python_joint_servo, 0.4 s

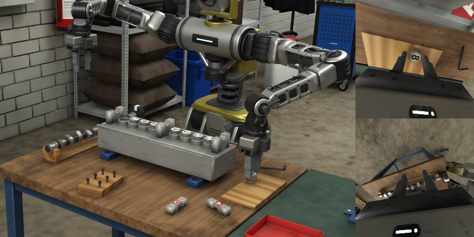R joints 133 70 -124 109 -75 92 -56, 390 -350 228, 0 0 -100, -100 0 0, 40. L joints 97 81 -116 106 85 -71 -56, 370 412 45, 0 0 -100, -99 -13 0, 42. Torso joints 397. Base. Camera 1742 1293 738, -72 -62 -31, -66 75 4
right.servo_j([2.317, 1.230, -2.167, 1.901, -1.313, 1.608, -0.969])
right.gripper.move(0.040)
left.servo_j([1.686, 1.408, -2.025, 1.853, 1.492, -1.239, -0.985])
left.gripper.move(0.042)
torso.move(0.397)
base.move(0.000, 0.000, 0.000)

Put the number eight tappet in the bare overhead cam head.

right.servo_j([2.316, 1.231, -2.168, 1.902, -1.314, 1.606, -0.969])
left.servo_j([1.685, 1.403, -2.038, 1.849, 1.488, -1.224, -0.983])
